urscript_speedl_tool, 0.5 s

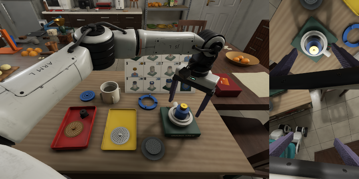R 391 105 -24, 0 100 0, 89 0 -45, 128. L 204 388 345, 0 100 0, -74 0 68, 107. Base. Head 27 41. Camera 509, 0 66 76, 100 0 0

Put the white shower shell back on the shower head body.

speedl(in_tool([0.000, 0.000, 0.000, 0.00, 0.00, 0.00]), a=5) # right
rq_move(0) # right
speedl(in_tool([0.011, 0.036, -0.057, 0.00, 0.00, -0.45]), a=5) # left
rq_move(42) # left
set_base([0.000, 0.000, 0.000])
set_head([0.00, 0.00])
